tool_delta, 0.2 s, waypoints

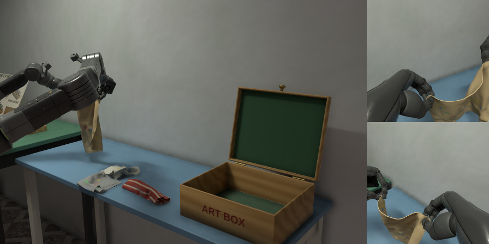R -360 294 1605, -29 91 29, 45 -14 88, 0, tips 17 45 122, 23 56 125, 6 53 123, -10 43 56, -22 42 51. L -491 338 1717, 47 85 -24, -66 16 -73, 0, tips 15 -44 122, 24 -55 124, 6 -53 124, -10 -43 56, -22 -42 50. Base. Camera 615, 0 25 97, 100 1 0

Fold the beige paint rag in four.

R497509515495492506500t501512494i499491497m500495498r500500500l501499500 L490491491502488502500t502486494i498507497m500506497r499500501l501501501 B500500500
